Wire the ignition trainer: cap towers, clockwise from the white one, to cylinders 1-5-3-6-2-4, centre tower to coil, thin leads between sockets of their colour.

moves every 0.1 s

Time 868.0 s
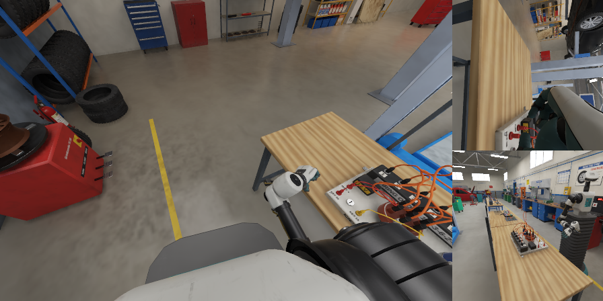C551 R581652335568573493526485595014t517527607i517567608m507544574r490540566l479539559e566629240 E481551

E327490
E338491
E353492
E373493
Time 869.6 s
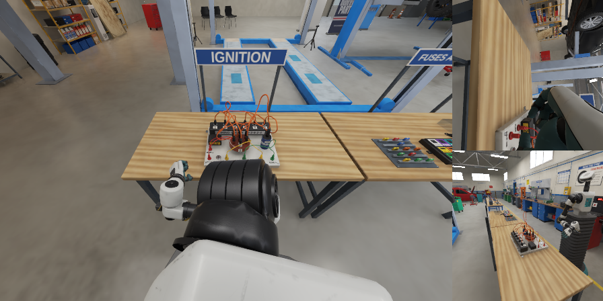C548 R453653353540573555432485571014t517527607i517567608m507544574r490540566l479539559e527630292 E422548

done
